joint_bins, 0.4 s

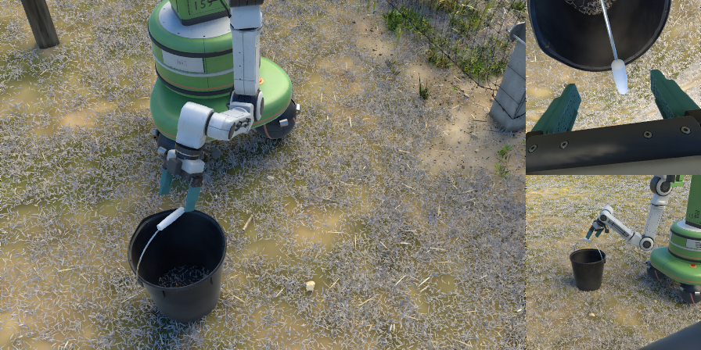R joints 16 4 20 123 -11 -96 29, 639 -341 427, 30 -43 -85, 91 39 13, 93. Torso joints 8. Camera 1576 -503 1534, -61 27 -74, 41 91 -1

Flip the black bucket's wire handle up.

125 132 125 157 122 96 125 255 128
